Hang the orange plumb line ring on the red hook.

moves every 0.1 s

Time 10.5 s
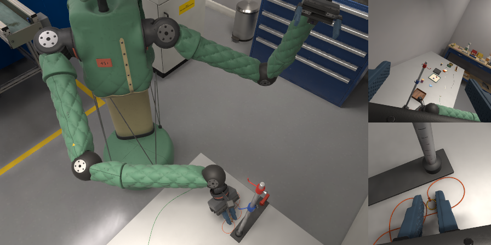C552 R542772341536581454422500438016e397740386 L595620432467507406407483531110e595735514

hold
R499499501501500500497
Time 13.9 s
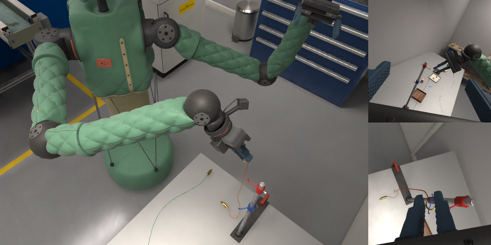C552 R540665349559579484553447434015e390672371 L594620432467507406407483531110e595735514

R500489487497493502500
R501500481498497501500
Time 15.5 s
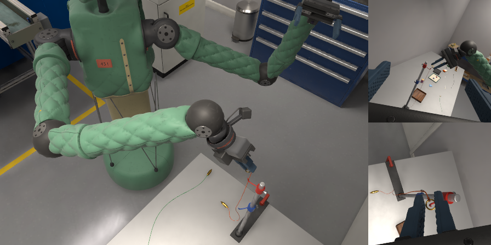C552 R540666341559579485557446438015e393672372 L595620432467507406407483531110e595735514

hold
hold
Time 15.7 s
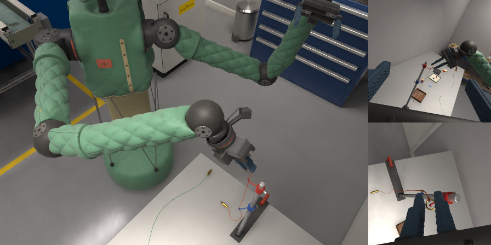C552 R540666341559579485557446438015e393672372 L595620432467507406407483531110e595735514

hold
hold
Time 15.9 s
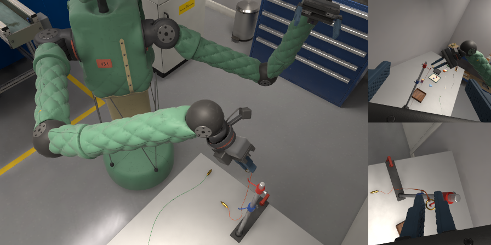C552 R540666341559579485557446438015e393672372 L595620432467507406407483531110e595735514

hold
hold
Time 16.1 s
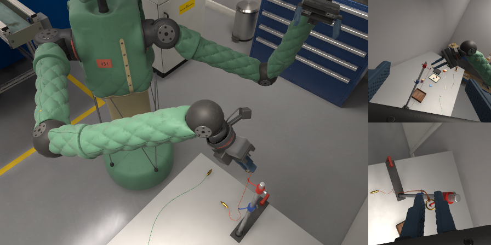C552 R540666341559579485557446438015e393672372 L595620432467507406407483531110e595735514

hold
hold
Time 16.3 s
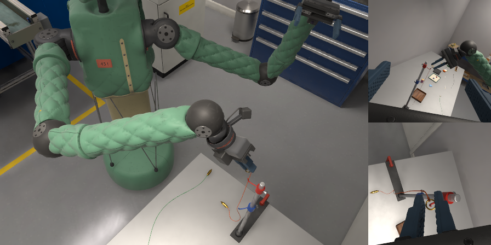C552 R540666341559579485557446438015e393672372 L595620432467507406407483531110e595735514

hold
hold
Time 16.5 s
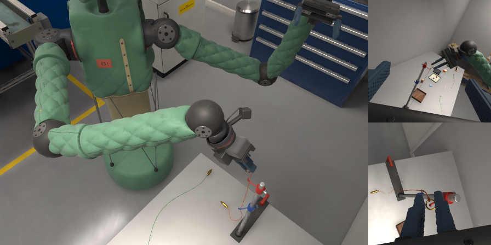C552 R540666341559579485557446438015e393672372 L595620432467507406407483531110e595735514

hold
hold
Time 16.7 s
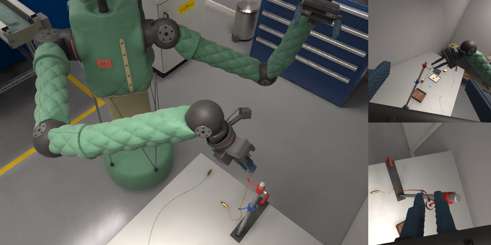C552 R540666341559579485557446438015e393672372 L595620432467507406407483531110e595735514

hold
hold
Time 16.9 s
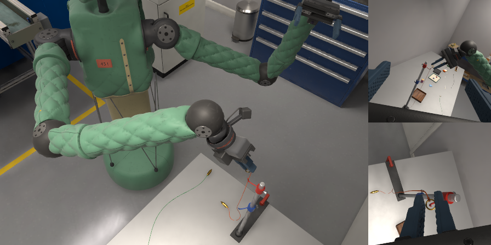C552 R540666341559579485557446438015e393672372 L595620432467507406407483531110e595735514

hold
hold
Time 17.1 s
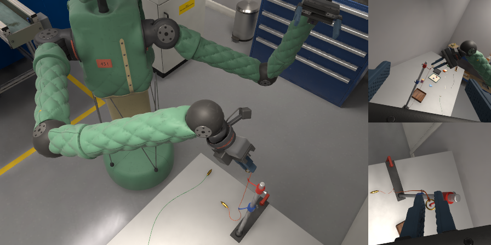C552 R540666341559579485557446438015e393672372 L595620432467507406407483531110e595735514

hold
hold
hold
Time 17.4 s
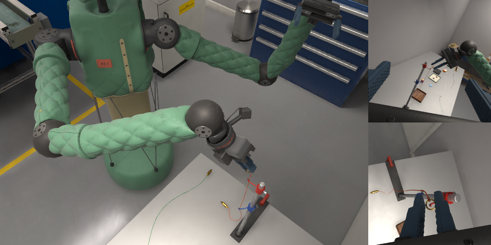C552 R540666341559579485557446438015e393672372 L595620432467507406407483531110e595735514

R499501499
R499504497
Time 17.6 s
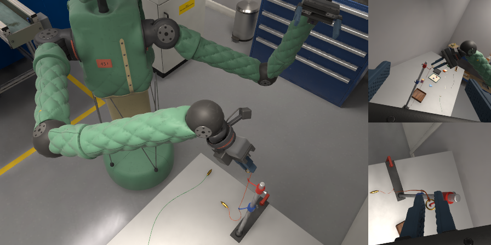C552 R541666340559579485557446438015e393672372 L594620432467507406407483531110e595735514

R499507495501499500500
R499509494
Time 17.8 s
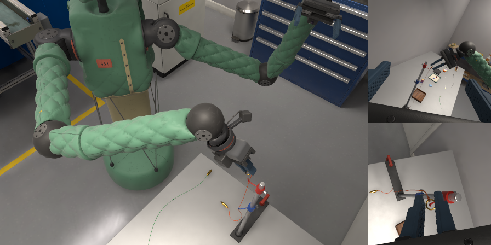C552 R541668339559579486558446438015e393673372 L595620432467507406407483531110e595735514

R499509495
R499507497
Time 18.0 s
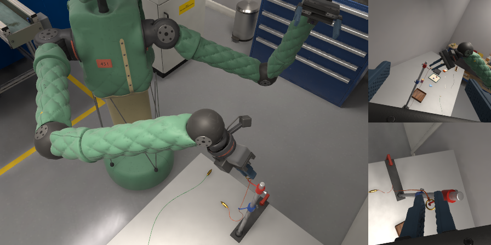C552 R541670338559580487558447438015e394674372 L595620432467507406407483531110e595735514

R499505499
R499505500
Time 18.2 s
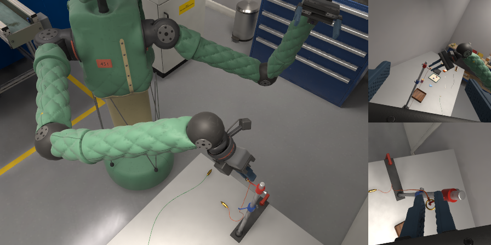C552 R541672337559579487558447438015e393675372 L595620432467507406407483531110e595735514

R499504501
R499502501
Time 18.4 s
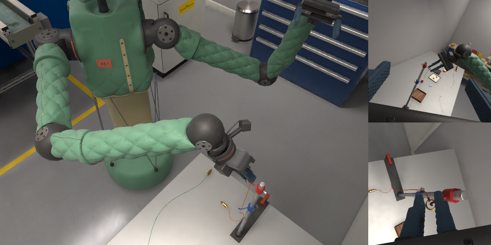C552 R541673337559579487558446438015e393676372 L594620432467507406407483531110e595735514

hold
hold
R499498501
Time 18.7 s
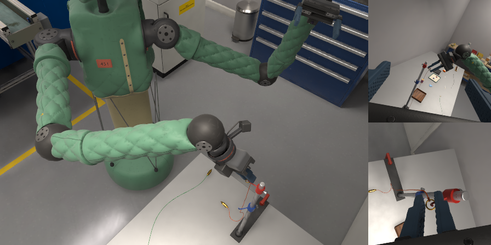C552 R541674337559579487558446438015e393676372 L594620432467507406407483531110e595735514

hold
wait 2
R498498502
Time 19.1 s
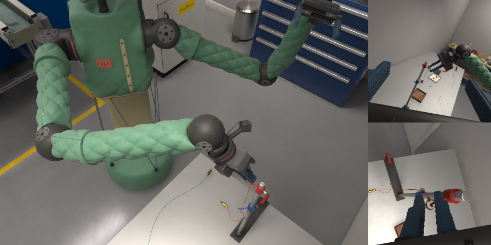C552 R541674337559579487558446438015e394676372 L595620432467507406407483531110e595735514

hold
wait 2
R498498501500500500508
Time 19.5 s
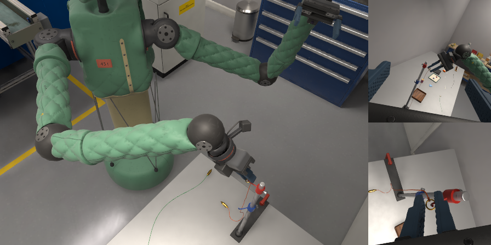C552 R541674337559579487558446438015e393676372 L594620432467507406407483531110e595735514

hold
hold
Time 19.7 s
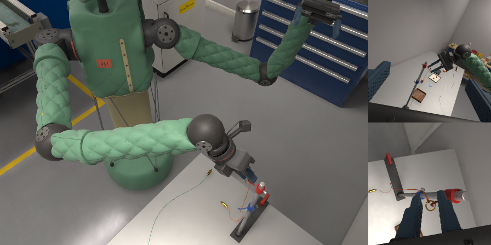C552 R541674337559580487558447438023e393676372 L595620432467507406407483531110e595735514

hold
R499496502
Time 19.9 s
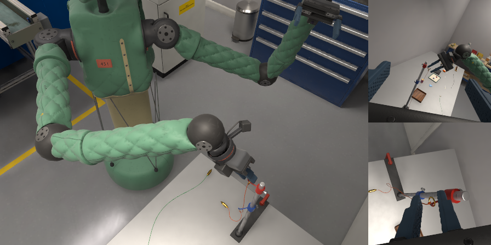C552 R541674337559580487558447438023e393676372 L594620432467507406407483531110e595735514

R498492503
R496486507500500500537
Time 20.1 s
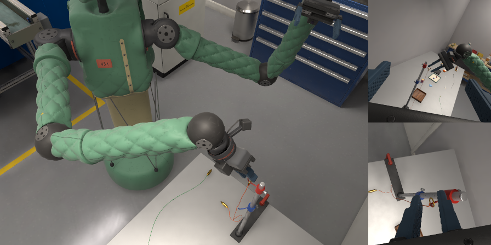C552 R541672338559580487558447438034e394675372 L595620432467507406407483531110e595735514

R494478512
R491471517
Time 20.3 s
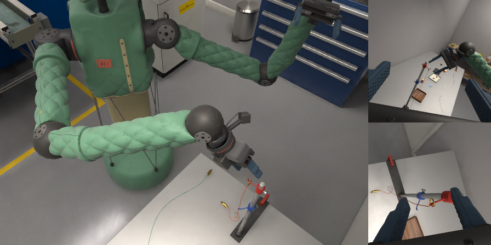C552 R540667340559580487558447438060e393673372 L595620432467507406407483531110e595735514

R489468521
R489470521
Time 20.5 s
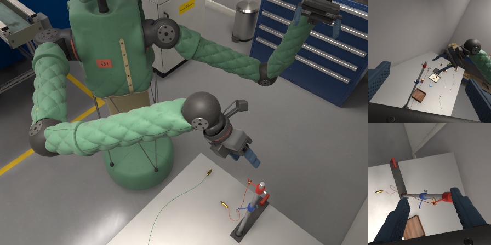C552 R538660345559580486558447438060e391670372 L594620432467507406407483531110e595735514

R491475517
R493484512
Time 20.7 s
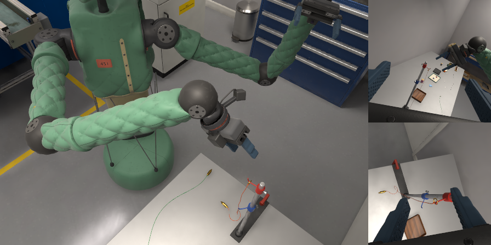C552 R536656348559580486558446438060e390667372 L594619432467507406407483531110e595735514

R496493505500500500500
hold
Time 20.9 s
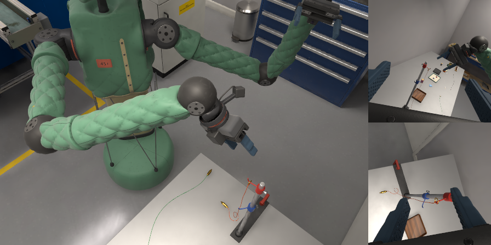C552 R536655348559580486558447438060e390666372 L595620432467507406407483531110e595735514

hold
R499498502
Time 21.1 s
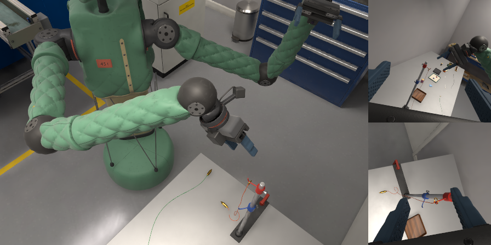C552 R536655348559580486558447438060e390666372 L595620432467507406407483531110e595735514

hold
hold
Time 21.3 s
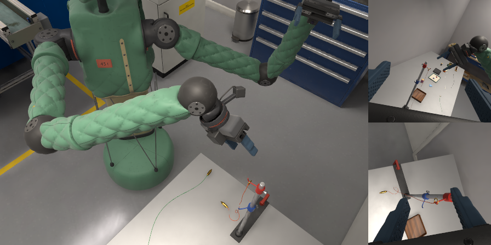C552 R536655349559580486558447438060e390666372 L595620432467507406407483531110e595735514

hold
hold
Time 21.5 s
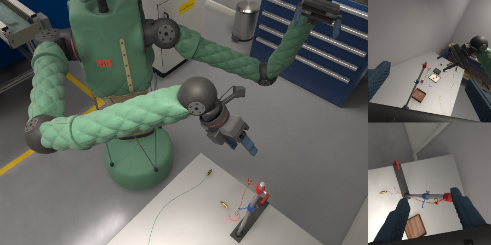C552 R536655349559580486558447438060e390666372 L594620432467507406407483531110e595735514

hold
R499498502
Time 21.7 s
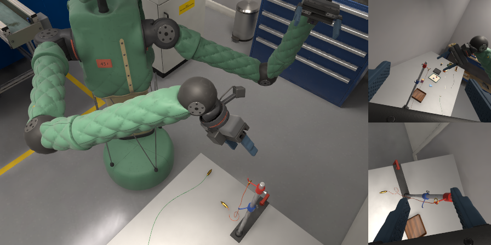C552 R536655349559580486558447438060e390666372 L594620432467507406407483531110e595735514

hold
hold
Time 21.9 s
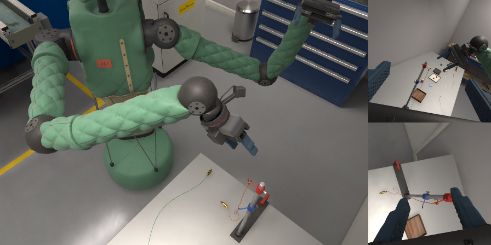C552 R536655349559580486558447438060e390666372 L595620432467507406407483531110e595735514

hold
hold
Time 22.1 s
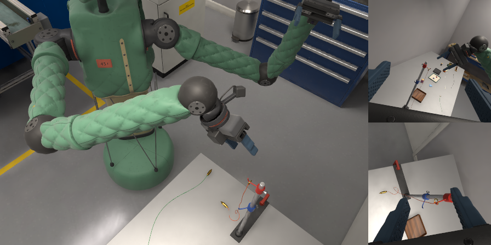C552 R536655349559580486558447438060e390666372 L595620432467507406407483531110e595735514

hold
hold
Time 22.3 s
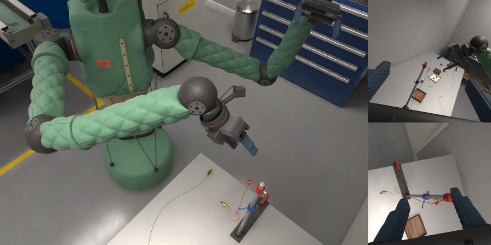C552 R536655349559580486558447438060e390666372 L594620432467507406407483531110e595735514

hold
hold
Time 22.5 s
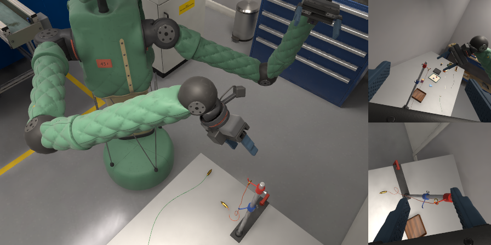C552 R536655349559580486558447438060e390666372 L594620432467507406407483531110e595735514

hold
hold
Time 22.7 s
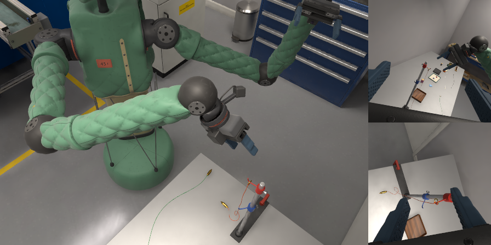C552 R536655349559580486558447438060e390666372 L595620432467507406407483531110e595735514

hold
hold
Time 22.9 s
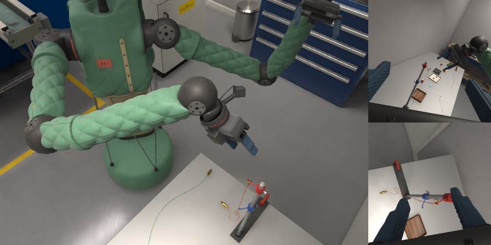C552 R536655349559580486558447438060e390666372 L595620432467507406407483531110e595735514

hold
hold
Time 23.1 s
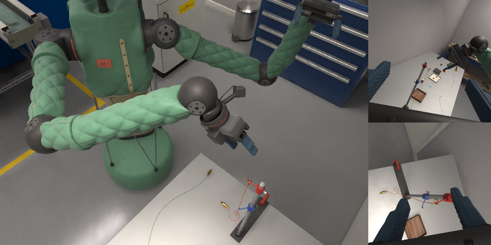C552 R536655349559580486558447438060e390666372 L595620432467507406407483531110e595735514

done
